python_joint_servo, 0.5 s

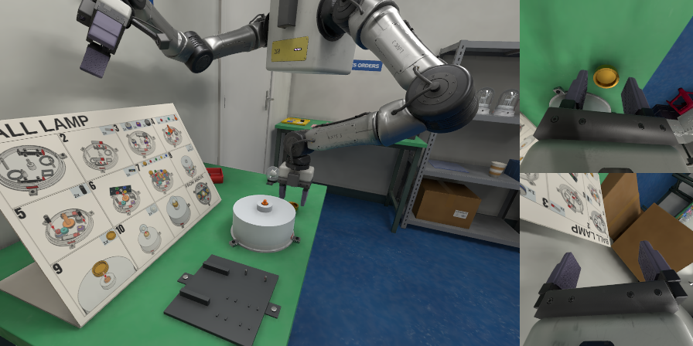R joints 67 -12 -49 55 49 -69 41, 661 185 403, 35 55 -76, -24 83 50, 94. L joints 18 59 -82 123 27 -68 114, 205 262 46, 0 0 -100, -64 77 0, 56. Torso joints 561. Base. Camera 655 778 380, -50 -79 -36, -86 51 7
right.servo_j([1.171, -0.202, -0.851, 0.964, 0.847, -1.206, 0.724])
right.gripper.move(0.094)
left.servo_j([0.320, 1.034, -1.428, 2.154, 0.475, -1.190, 1.992])
left.gripper.move(0.056)
torso.move(0.561)
base.move(0.000, 0.000, 0.000)

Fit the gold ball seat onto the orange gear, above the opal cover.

right.servo_j([1.171, -0.202, -0.851, 0.963, 0.847, -1.205, 0.723])
left.servo_j([0.306, 1.010, -1.430, 2.098, 0.463, -1.156, 1.981])
